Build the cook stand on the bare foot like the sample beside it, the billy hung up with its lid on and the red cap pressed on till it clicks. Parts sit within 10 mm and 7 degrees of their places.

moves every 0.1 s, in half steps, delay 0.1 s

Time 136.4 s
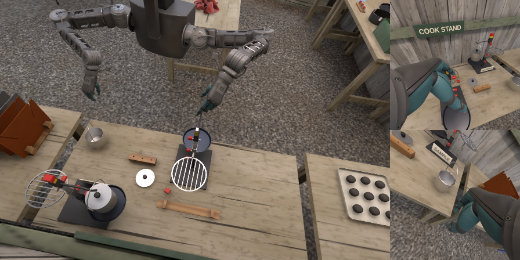C557 R371724445494599514468511406019t515523624i515570626m506543574r490540566e323667531 L516663386451587510518499598069t515510624i517396624m506456583r490460566e594644478

Lt500503499m500502493
Lm500500497
B501500499
B502494491
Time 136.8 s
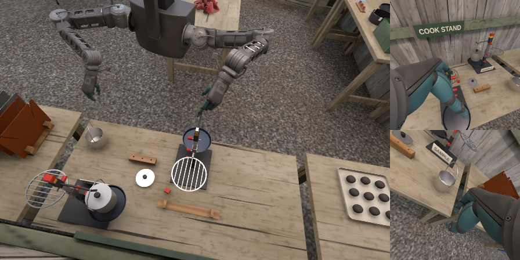C557 R371724445494599514468511406019t515523624i515570626m506543574r490540566e323667531 L516663386451587510518499598072t515512623i515395624m506457575r490460566e594644478

B503483475
B506471458
B509462445
B512457437
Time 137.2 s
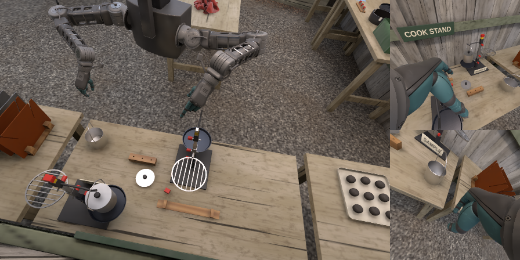C557 R351724458496599514458511410019t515523624i515570626m506543574r490540566e312667549 L488662383453587515529499596072t515512623i515395624m506457575r490460566e576644466

B514456434
B515459436
B516465445
B513474458
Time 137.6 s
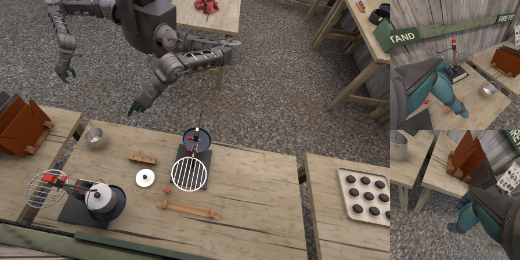C557 R318724482499599515442511419019t515523624i515570626m506543574r490540566e299667578 L440663383456587524546499589072t515512623i515395624m506457575r490460566e542644447

B508484474
R509502499502500499500
hold
hold
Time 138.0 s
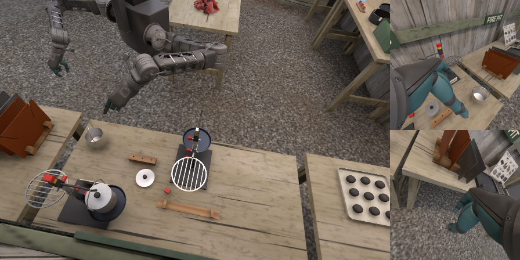C557 R312724488500599515438512422019t515523624i515570626m506543574r490540566e296667585 L429663384458587526550499586072t515512623i515395624m506457575r490460566e534644443

hold
hold
hold
hold
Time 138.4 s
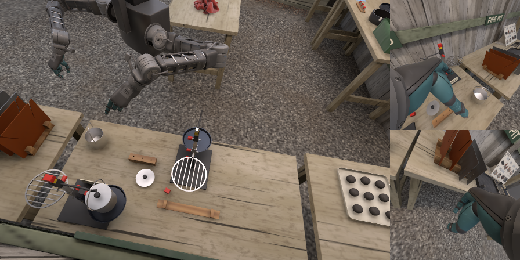C557 R312724488500599516438512422019t515523624i515570626m506543574r490540566e296667585 L429663383457587526550499586072t515512623i515395624m506457575r490460566e534644443

hold
hold
hold
hold
